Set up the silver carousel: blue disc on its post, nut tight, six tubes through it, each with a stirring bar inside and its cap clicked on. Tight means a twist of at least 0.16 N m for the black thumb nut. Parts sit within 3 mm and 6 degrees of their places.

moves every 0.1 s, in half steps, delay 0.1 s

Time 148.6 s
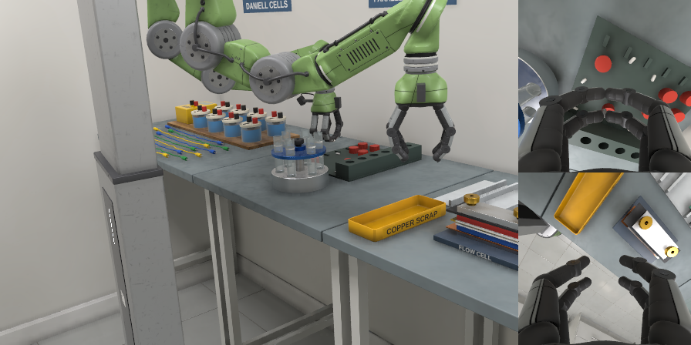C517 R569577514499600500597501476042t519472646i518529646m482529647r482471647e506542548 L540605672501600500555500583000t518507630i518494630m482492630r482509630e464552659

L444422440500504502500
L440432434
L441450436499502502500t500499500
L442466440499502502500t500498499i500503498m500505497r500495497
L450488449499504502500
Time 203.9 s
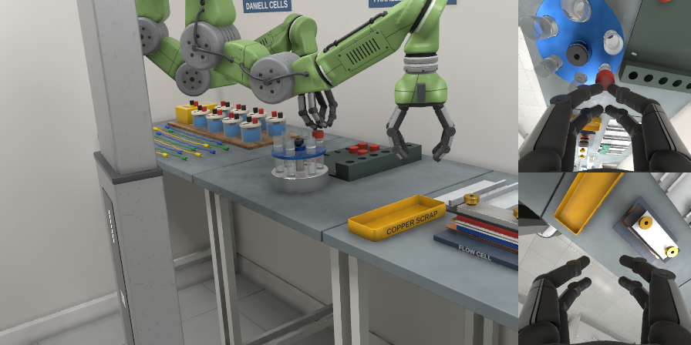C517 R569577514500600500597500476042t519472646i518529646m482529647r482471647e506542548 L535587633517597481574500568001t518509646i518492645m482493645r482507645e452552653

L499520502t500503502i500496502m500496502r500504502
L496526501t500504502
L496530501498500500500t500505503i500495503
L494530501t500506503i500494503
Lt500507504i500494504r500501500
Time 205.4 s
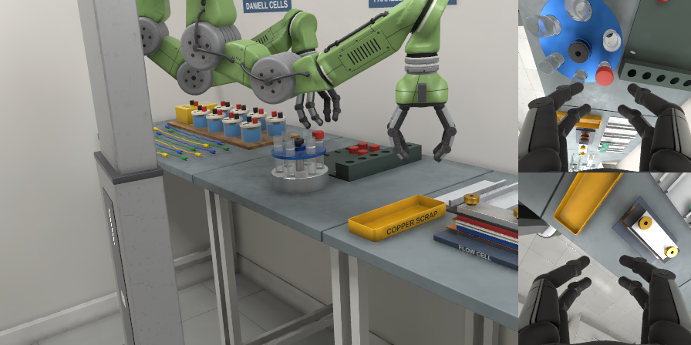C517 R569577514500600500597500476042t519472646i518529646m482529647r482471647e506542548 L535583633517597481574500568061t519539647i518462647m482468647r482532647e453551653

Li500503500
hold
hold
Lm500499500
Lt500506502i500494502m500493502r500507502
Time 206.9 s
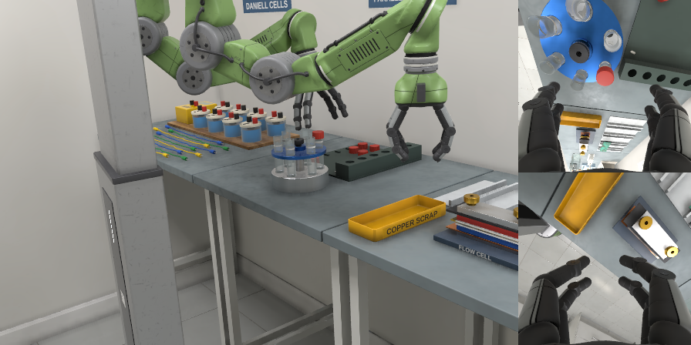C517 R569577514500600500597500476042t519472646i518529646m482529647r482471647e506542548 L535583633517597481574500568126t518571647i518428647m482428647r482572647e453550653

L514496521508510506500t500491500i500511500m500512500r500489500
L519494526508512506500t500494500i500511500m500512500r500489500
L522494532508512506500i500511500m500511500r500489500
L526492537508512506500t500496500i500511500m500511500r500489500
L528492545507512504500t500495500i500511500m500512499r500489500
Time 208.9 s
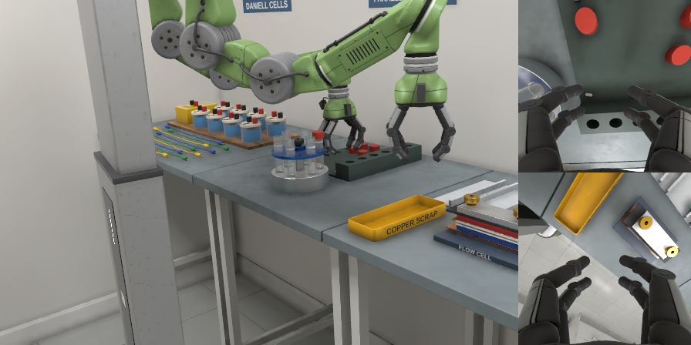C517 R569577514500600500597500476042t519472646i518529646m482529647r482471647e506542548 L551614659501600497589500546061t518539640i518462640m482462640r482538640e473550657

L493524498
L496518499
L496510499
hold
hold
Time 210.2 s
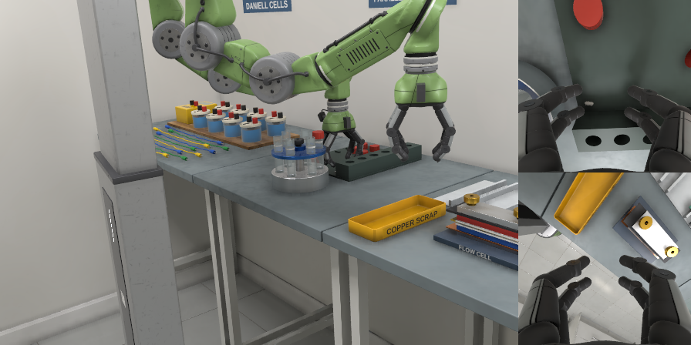C517 R569577514500600500597500476042t519472646i518529646m482529647r482471647e506542548 L550622658501600499587500549062t518539640i518461640m482462640r482539640e472552656

L496512499502496501500
L496508501
L501504504
L508500508
L511498512
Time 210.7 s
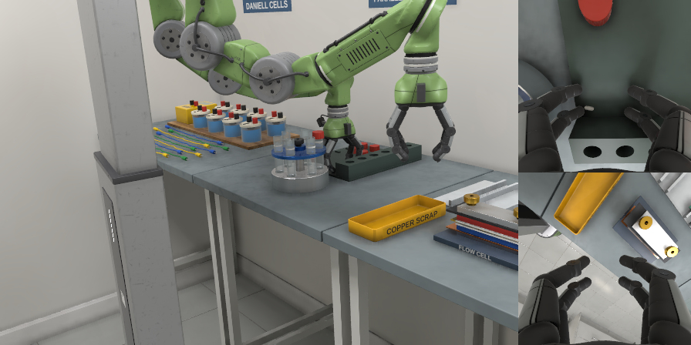C517 R569577514500600500597500476042t519472646i518529646m482529647r482471647e506542548 L550625658500600500586500552062t518539640i518461640m482462640r482539640e473552656

L512498514
L512500516
L514498515
L510498514
L507498511
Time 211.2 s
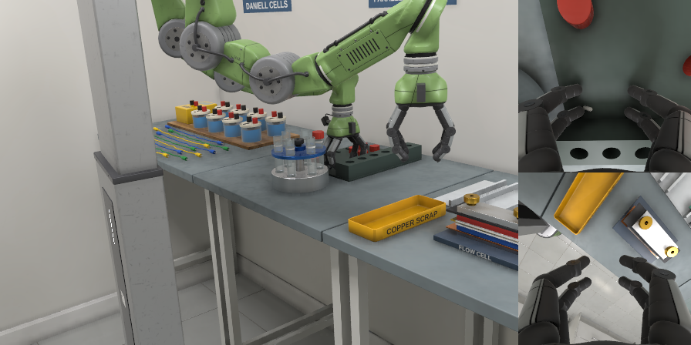C517 R569577514500600500597500476042t519472646i518529646m482529647r482471647e506542548 L553625661500600500586500552062t518539640i518461640m482461640r482539640e477551657

L501500506
hold
hold
hold
hold
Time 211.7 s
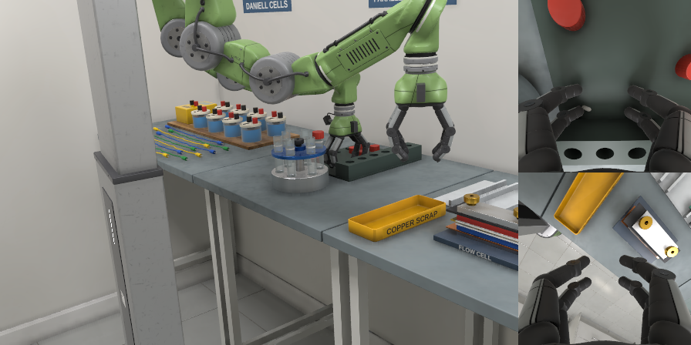C517 R569577514500600500597500476042t519472646i518529646m482529647r482471647e506542548 L555625662500600500586500552062t518539640i518461640m482461640r482539640e478551657

hold
L496496499500496500500t500498497i500503496r500498496
L491492496500492500500t500493493i500508491r500492491
L488494495500490500500t500488491i500512492r500488491
L486496493500488500500i500511495r500489495
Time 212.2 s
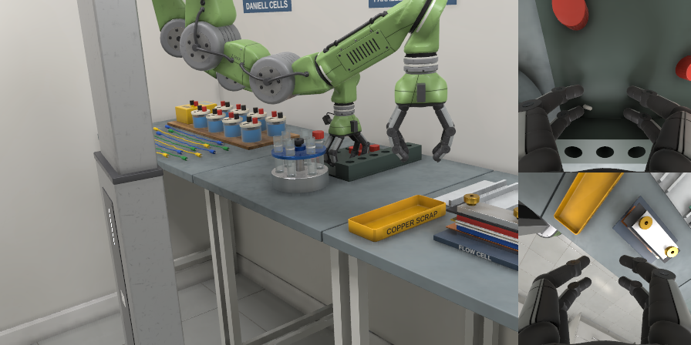C517 R569577514500600500597500476042t519472646i518529646m482529647r482471647e506542548 L554624662500600500584500555050t518534635i518468633m482461640r482533634e477551657

L484498494500486500500i500509498r500491498
L484500494500486500500t500498500
L482502494500486500500t500498500i500505500r500495500
L484502492500486500500t500497500i500503500
L484504492500486500500t500494500
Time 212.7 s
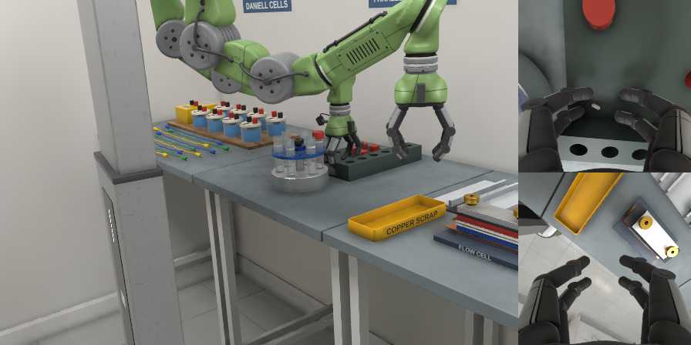C517 R569577514500600500597500476042t519472646i518529646m482529647r482471647e506542548 L550624660500600500576500565030t518526631i518479630m482461640r482521631e473553656

L486504493500488500500t500495499i500503498m500507499r500496498
L488502495500492498500t500501500i500500501m500502497r500499500
L491500496500494498500t500499500i500500501m500506491r500501500
Li500499501m500509492
Lm500510495
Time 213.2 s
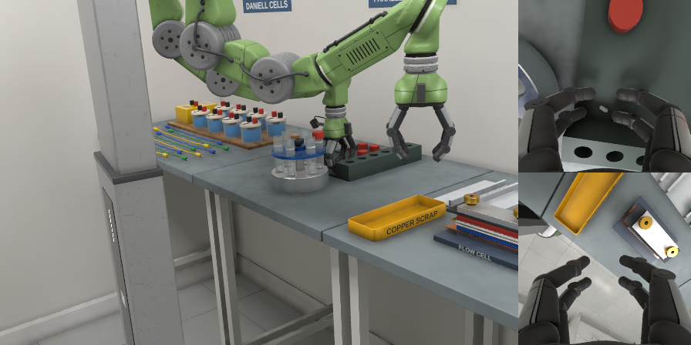C517 R569577514500600500597500476042t519472646i518529646m482529647r482471647e506542548 L548625658501600500570499571025t518521630i518480631m482468634r482519630e470554656

Lm500509498
hold
Lt500497500i500503500m500505500r500497500
L496506501500498500500i500505500m500505500r500495500
L496512501500496500500t500497500i500505500m500505500
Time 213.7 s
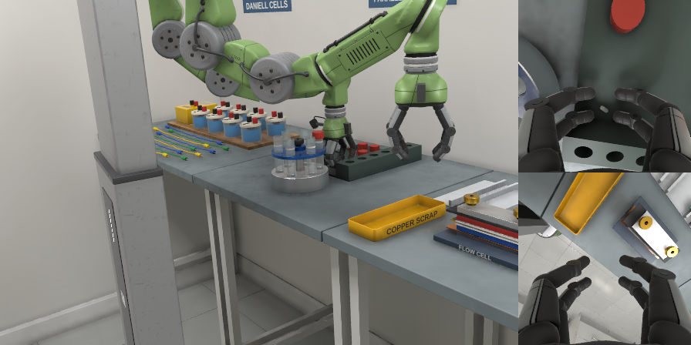C517 R569577514500600500597500476042t519472646i518529646m482529647r482471647e506542548 L548625658500600500570499571021t518519631i518481631m482479631r482519630e470554656

L496512501498496500500t500497500i500505500m500505500r500495500
L498508500t500497500i500505500m500505500r500495500
Lt500497500i500505500m500505500r500495500
L498502500t500497500i500505500m500505500r500495500
Lt500496500i500505500m500505500r500495500
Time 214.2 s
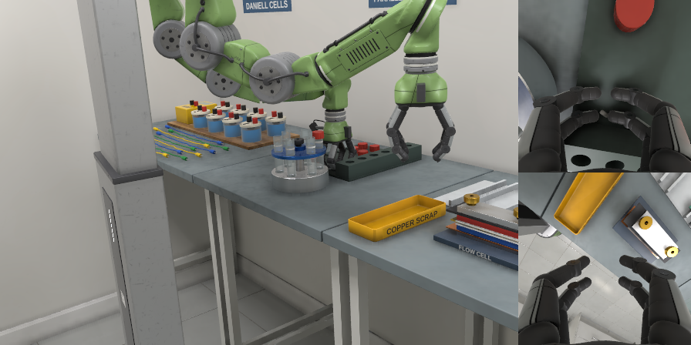C517 R569577514500600500597500476042t519472646i518529646m482529647r482471647e506542548 L548628658500600500569500573009t518514631i518489631m482486631r482511630e471554656

L496500501500502500500t500496500i500505500m500501500r500501500
Lt500496500i500505500m500500499r500501500
L498500500500500500500t500496500
L499500502t500496500
Lt500495500
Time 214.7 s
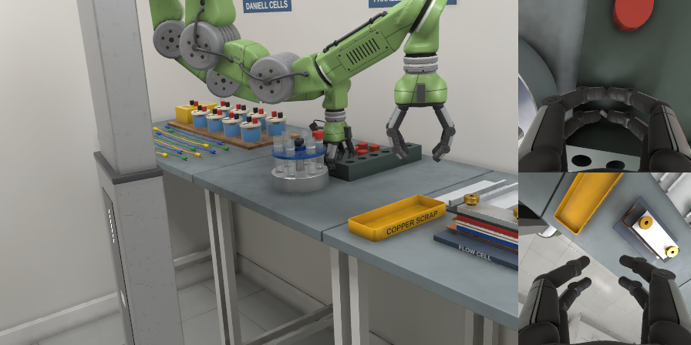C517 R569577514500600500597500476042t519472646i518529646m482529647r482471647e506542548 L548628658500600500569500572000t518509631i518495631m482487630r482512631e471554656

Lt500498498i500505497m500504499r500495498
Lt500497497i500507496m500506498r500493497
hold
Li500507497
hold
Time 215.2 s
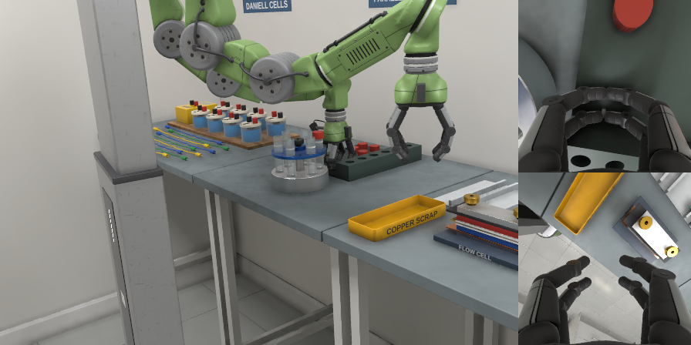C517 R569577514500600500597500476042t519472646i518529646m482529647r482471647e506542548 L548628658500600500569500572000t518507630i518496631m482490629r482508629e471554656

hold
L498494500
L498488500
L498480500500506500500
L499474502502510500500t500498499i500504498m500501500r500499500
L499480502500508500500t500499499i500503498
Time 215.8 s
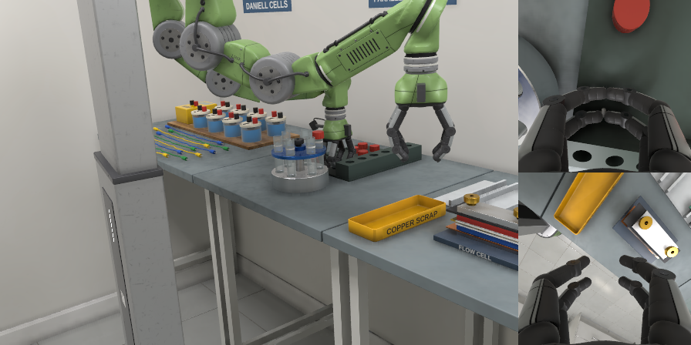C517 R569577514500600500597500476042t519472646i518529646m482529647r482471647e506542548 L548625658500600500571500570000t518508631i518496631m482490629r482508629e470554656

L498492500500504500500
L498498500
Lr500499499
L498496500
L498486500
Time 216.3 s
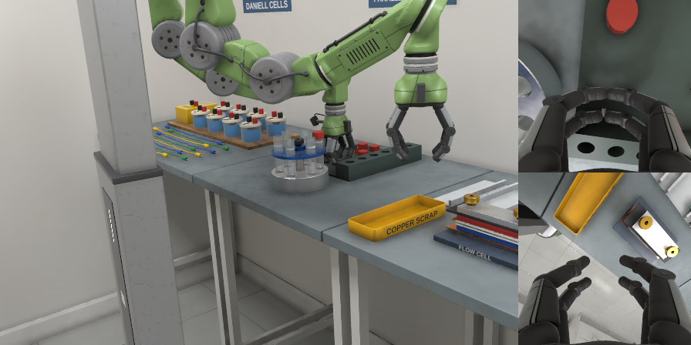C517 R569577514500600500597500476042t519472646i518529646m482529647r482471647e506542548 L548623658500600500573500568000t518508631i518496631m482490630r482508630e471553656

L498470500
L496454501
L496438501
L494424500
L488412495e498470499
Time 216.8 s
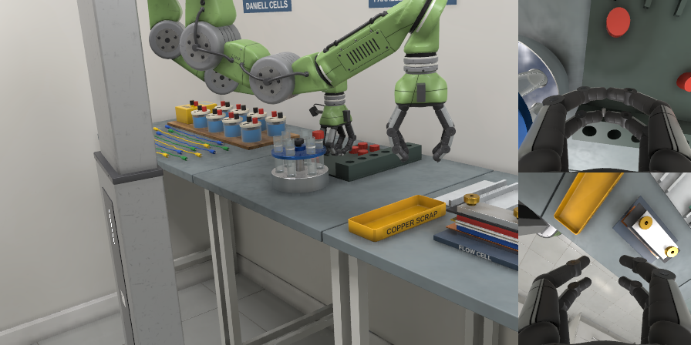C517 R569577514500600500597500476042t519472646i518529646m482529647r482471647e506542548 L547612658500600500573500568000t518508631i518496631m482490630r482508629e470551656

L480404484i500502498
L469400477
L454408464
L441422453t500499498
L428446442
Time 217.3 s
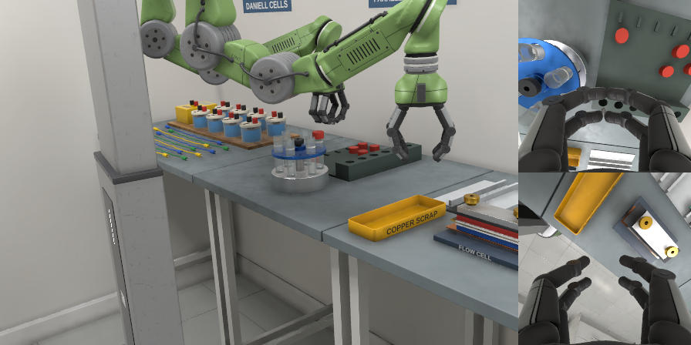C517 R569577514499600500597501476042t519472646i518529646m482529647r482471647e506542548 L540588652501600500573499569000t518508630i518496630m482490630r482508629e463543654

L420468435t500499499
L415492432e433490494
L415510432e434498500
L423524439
L434530449
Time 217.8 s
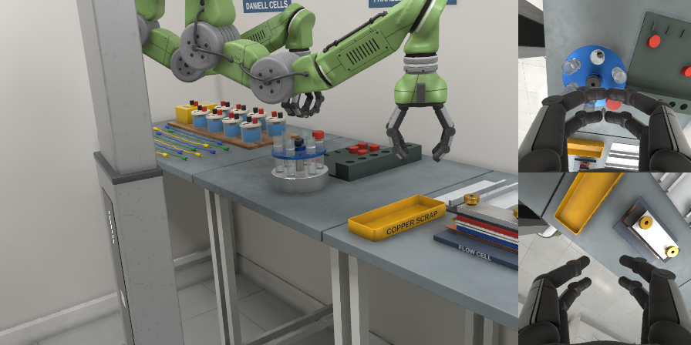C517 R569577514500600500597500476042t519472646i518529646m482529647r482471647e506542548 L519584634501600501573499569000t518509630i518496630m482490630r482508629e446543653

L449532461
L462530470
L477526483
L488522493
hold
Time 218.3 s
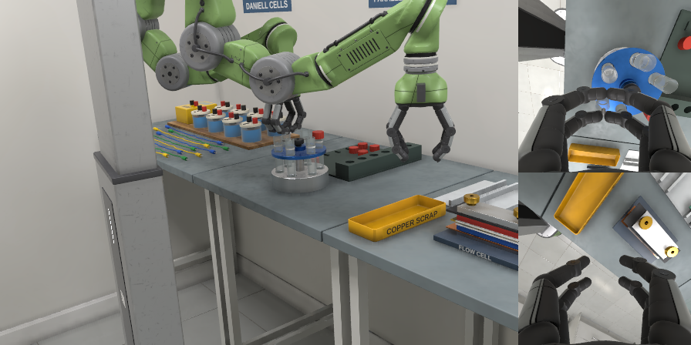C517 R569577514500600500597500476042t519472646i518529646m482529647r482471647e506542548 L510591626500600500573500569000t518509630i518496630m482490630r482508629e440548654

hold
L497500503
hold
hold
hold
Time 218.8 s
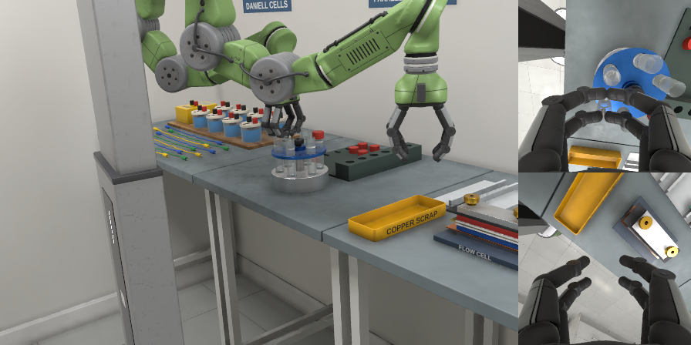C517 R569577514500600500597500476042t519472646i518529646m482529647r482471647e506542548 L509592626500600500573500568000t518509630i518496630m482490630r482508629e440548654

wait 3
L498498500t500499500i500501499r500500499
L498494500t500504500i500495500m500498500r500504500
L496482501t500508500i500488500m500494500r500508501
L496472501t500509501i500487501m500493501r500508502
L498462500r500506501
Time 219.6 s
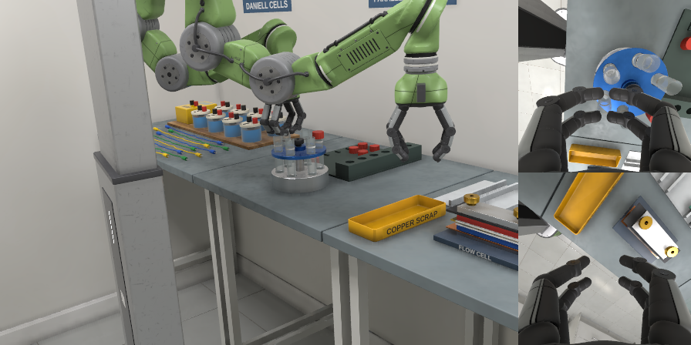C517 R569577514500600500597500476042t519472646i518529646m482529647r482471647e506542548 L509589626500600500573500568014t518516630i518486630m482486630r482514630e440547654

L496462501t500502500
L497474503i500499500
hold
Lt500499500
Li500501500
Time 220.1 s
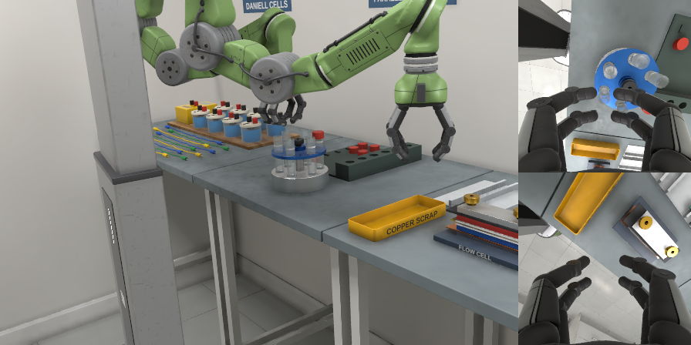C517 R569577514500600500597500476042t519472646i518529646m482529647r482471647e506542548 L509584626500600500573500568019t518517630i518483631m482483631r482517631e441544654

hold
Lt500506506i500494506m500493506r500506506
Lt500523516i500476516m500476516r500524516
Lt500541516i500457516m500456516r500544516
Lt500545509i500453508m500453508r500548508
Lt500532501i500467500m500467500r500533500
Lt500516498
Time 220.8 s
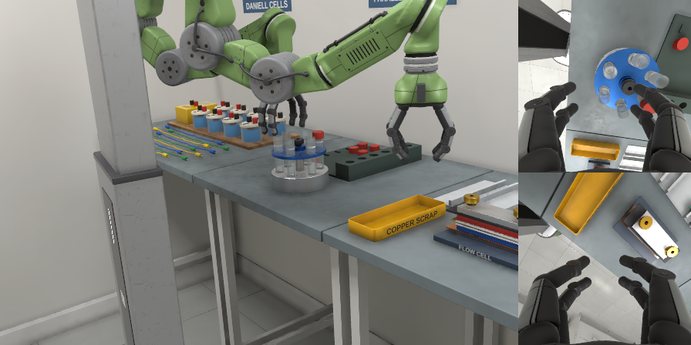C517 R569577514500600500597500476042t519472646i518529646m482529647r482471647e506542548 L509584626500600500573500568113t518564649i518435649m482435648r482565648e441544654

hold
hold
L502492510498492499500t500495500i500502500m500503500r500497500
L507486519495486495500t500489500i500508500m500508500r500492500
L512486532494480493500t500489500i500511500m500512500r500488500
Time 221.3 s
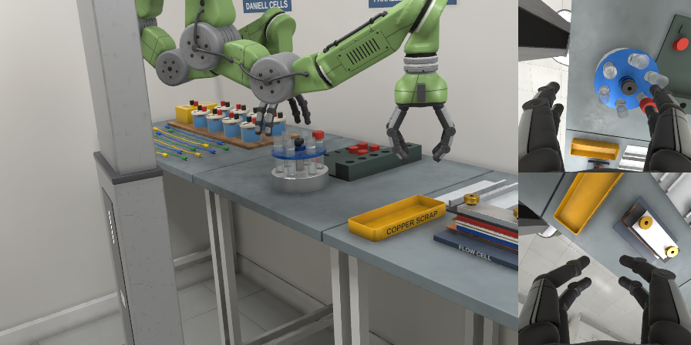C517 R569577514500600500597500476042t519472646i518529646m482529647r482471647e506542548 L510583627500600500572500570126t518572647i518427647m482427647r482573647e441544654

L517488545494478491500t500491499i500510499m500511499r500489499
L524490556494476491500t500494499i500510499m500511499r500489499
L529494565494476491500t500495500i500511500m500511500r500489500
L535500574496476491500t500495500i500512500m500513500r500487500
L539506583496478491500t500494500i500512500m500513500r500487500
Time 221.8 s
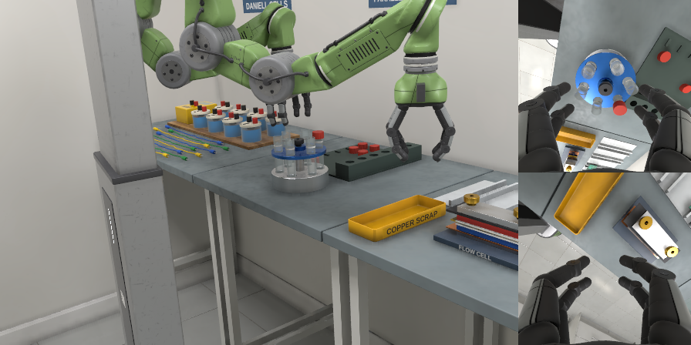C517 R569577514500600500597500476042t519472646i518529646m482529647r482471647e506542548 L517581641509599494554501584095t518557647i518446647m482447646r482553646e441547654

L540510587496476491500t500493500i500511500m500512500r500488500
L538518585498476490500t500492500i500512500m500512500r500488500
L537528582498476490500t500491500i500511500m500505500r500495500
L536536580498476490500t500491500i500505500m500505500r500495500
L533548576497476488500t500491500i500504500e510518508
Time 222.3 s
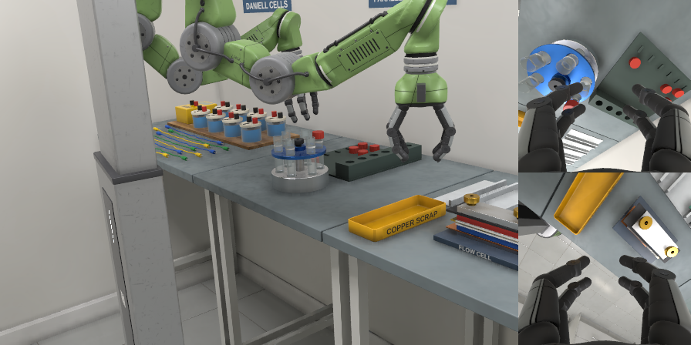C517 R569577514500600500597500476042t519472646i518529646m482529647r482471647e506542548 L528586663518598492535501594065t518544647i518463647m482463646r482537646e446552656

L529558567499476488500t500500499m500502500r500498500
L521566552499476488500t500494499i500512498m500512498r500488498
L515568542499476488500t500497500i500501500m500501500r500499500
L509566529500478490500t500495500
L504560517501478489500
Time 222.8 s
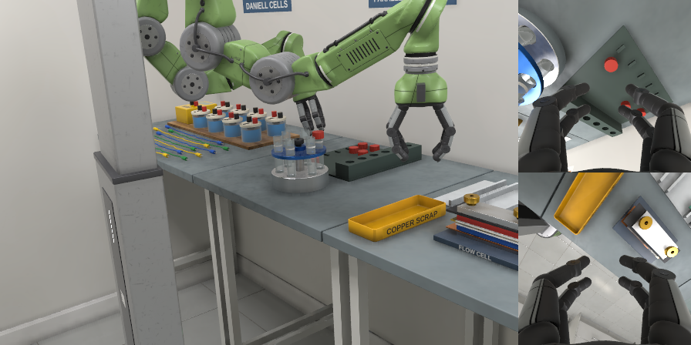C517 R569577514500600500597500476042t519472646i518529646m482529647r482471647e506542548 L536602678528596495514501599051t518536646i518469646m482470646r482531646e446557657

L500552510502482491500t500498500
L497542505500488492500
L496530501501492496500
L498520500
L498510500
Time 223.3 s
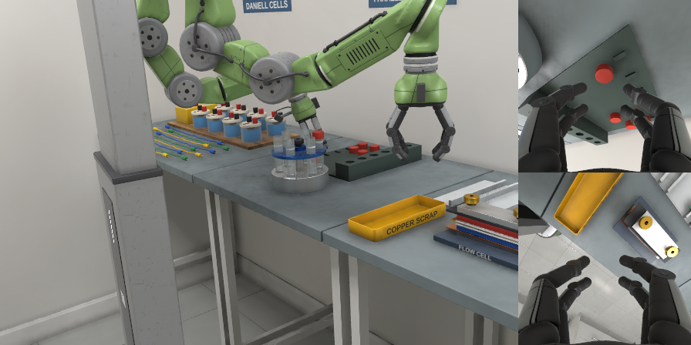C517 R569577514500600500597500476042t519472646i518529646m482529647r482471647e506542548 L536613680534594500502500600051t518534646i518466647m482466646r482534646e442560656

L498502500500500498500
hold
hold
hold
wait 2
L498514499t500495500i500506500m500505500r500495500
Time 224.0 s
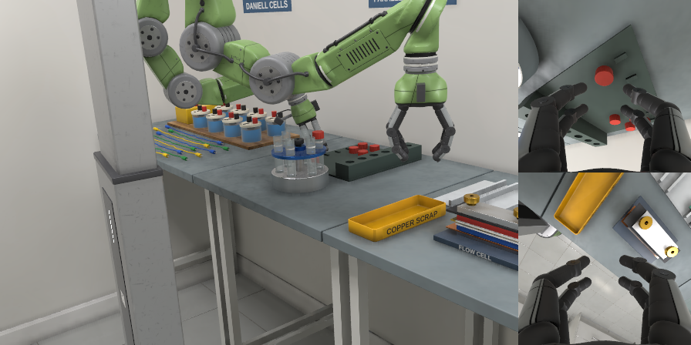C517 R569577514500600500597500476042t519472646i518529646m482529647r482471647e506542548 L536614680534594500502500600051t518534646i518466647m482466646r482534646e442560656

L497528497t500489500i500511500m500511500r500489500
L496532499t500489500i500512500m500512500r500488500
L496526501t500489500i500511500m500511500r500489500
L496518501t500496499i500507498m500506498r500494498
Lt500492497i500514495m500513496r500487496
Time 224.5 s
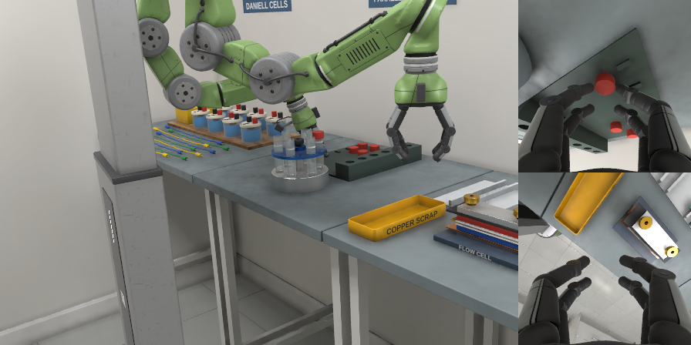C517 R569577514500600500597500476042t519472646i518529646m482529647r482471647e506542548 L536620680534594500502500600028t518522646i518478647m482478647r482522647e441561656

L498504500t500486494i500522491m500519492r500481492
L498502500500498500500t500485494i500523491m500517493r500483493
L498500500500496500500t500487496i500520493m500507497r500493497
L498500500500496500500t500486495i500522492m500505498r500495498
Lt500491497i500515495m500499501r500501501
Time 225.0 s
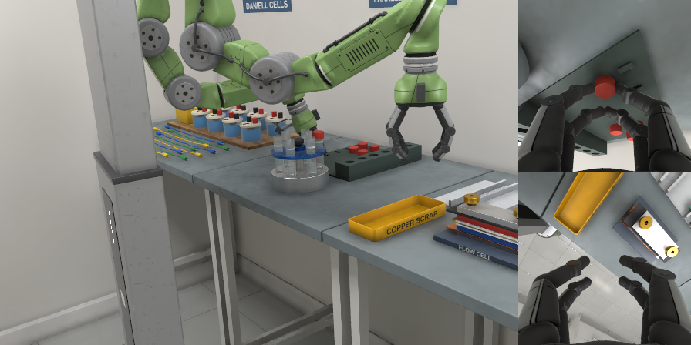C517 R569577514500600500597500476042t519472646i518529646m482529647r482471647e506542548 L536621679534594500500500600025t518521646i518480646m482494641r482506641e441561656

L497498503500498500500t500492498i500512497m500496502r500504502
L497486503t500495499i500508498m500494503r500507503
L498470500498498500500m500495502r500505502
L500450498499498504500t500494498
L499436494500500508500
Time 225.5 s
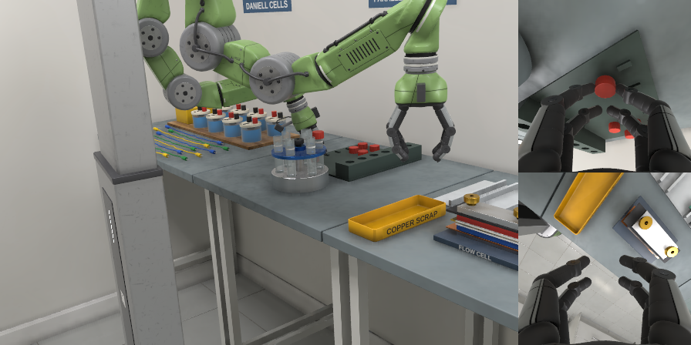C517 R569577514500600500597500476042t519472646i518529646m482529647r482471647e506542548 L536617680533594500498500600026t518522646i518479646m482488644r482512644e442560656

L496422483501500512500t500493498i500510497m500501500r500499500
L494412468499500515500t500491497i500512496m500503499r500497499
L488410451499500515500t500489497i500515495m500505498r500495498
L482412436499500515500t500488496i500517494m500507497r500493497
L477420423499500515500t500487495i500519493m500507497r500493497
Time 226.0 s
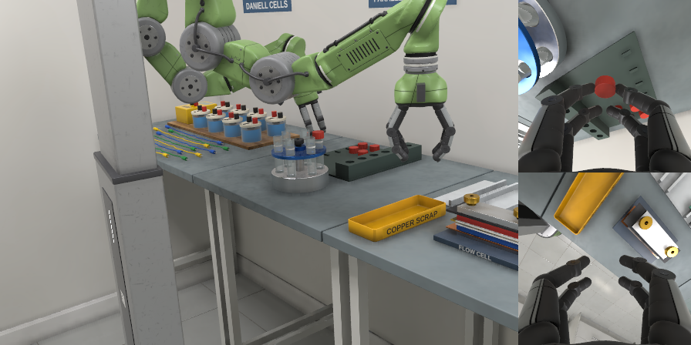C517 R569577514500600500597500476042t519472646i518529646m482529647r482471647e506542548 L534596671523597501498500600025t518521646i518480646m482491643r482509642e447555656

L474430414498500515500t500485494i500522491m500507496r500493496
L472444404498502515500m500506497r500494497
L471456400498502515500
L470468396499500515500m500505498r500495498e509460485
L468480395499500515500e506454484
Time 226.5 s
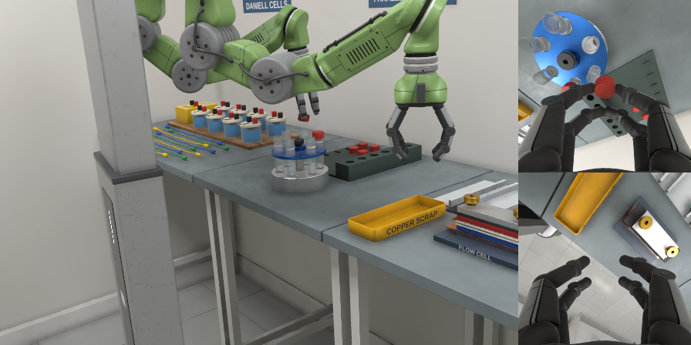C517 R569577514500600500597500476042t519472646i518529646m482529647r482471647e506542548 L527581647511599500498500600025t518520646i518480646m482494641r482506641e450546653

L469494401498500515500e506458484
L472506414498500515500e511470485
L478520435497500513500
L485530454498500509500
L492530475497500505500t500488495i500518493m500502499r500498499
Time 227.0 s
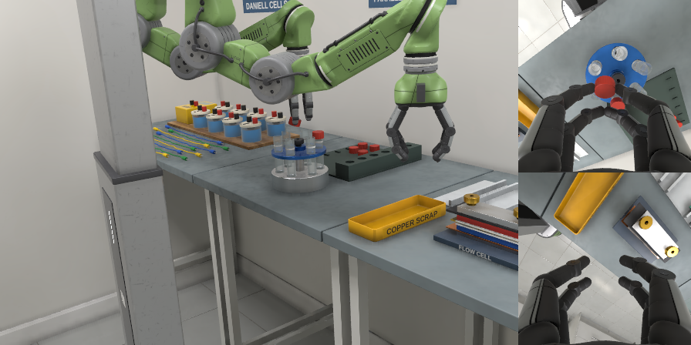C517 R569577514500600500597500476042t519472646i518529646m482529647r482471647e506542548 L521582625498600500498499600025t518520646i518480646m482494641r482506641e452541650

L496524491t500493498i500511497m500495502r500505502
L496514499t500495499i500509498m500493503r500507503
L496504501500500500500t500494498
Li500509497m500497501r500503501
hold
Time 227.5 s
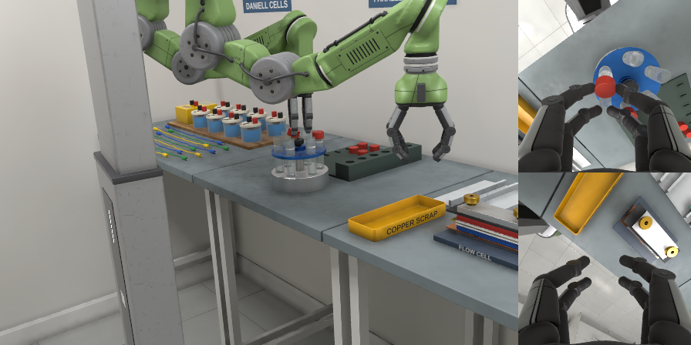C517 R569577514500600500597500476042t519472646i518529646m482529647r482471647e506542548 L520586623497600500498500600026t518521646i518479647m482488644r482512644e452543649

hold
hold
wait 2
L490504502
L486508501
L488508501
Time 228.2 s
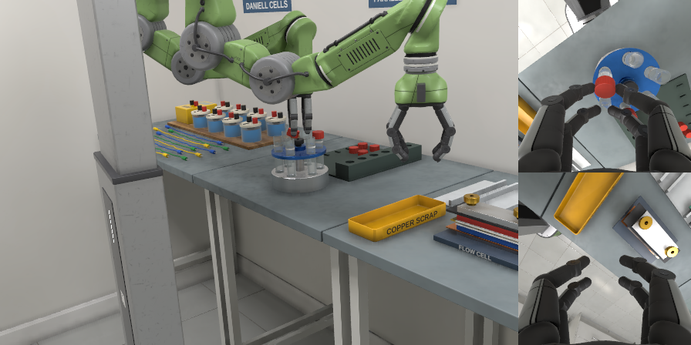C517 R569577514500600500597500476042t519472646i518529646m482529647r482471647e506542548 L519587623497600500497500600026t518521646i518479646m482487644r482513644e451543650

L492506500
L492504500
L490502500500500498500
L488500501501500485500
L486496501501500473500
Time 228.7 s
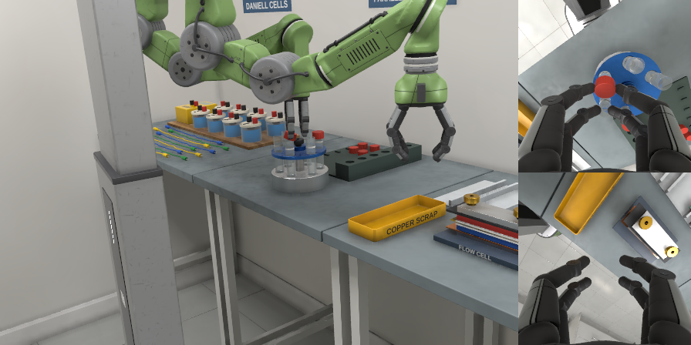C517 R569577514499600500597501476042t519472646i518529646m482529647r482471647e506542548 L518588623501600500498500600026t518521646i518479646m482487644r482513644e448545651

L484496502501500465500
L484498502501500463500
L488500501500500465500
L492502500499500469500
L496504501500500482500
